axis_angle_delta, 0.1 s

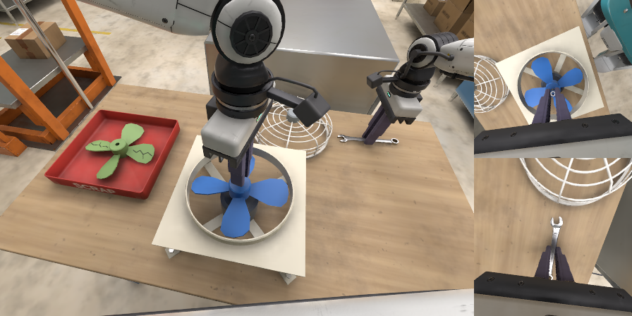R 550 -423 13, 0 0 -100, 98 -18 0, 12. L 359 -25 152, 0 0 -100, -87 49 0, 12. Base. Head -4 53. Camera 144 -5 491, 60 -4 -80, -7 -100 0

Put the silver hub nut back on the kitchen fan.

right position: 0.0 0.0 0.0; gripper: 0.0
left position: 0.0 -0.1 -0.5; gripper: 0.0
base: 0.0 0.0 0.0
head: 0.1 0.0
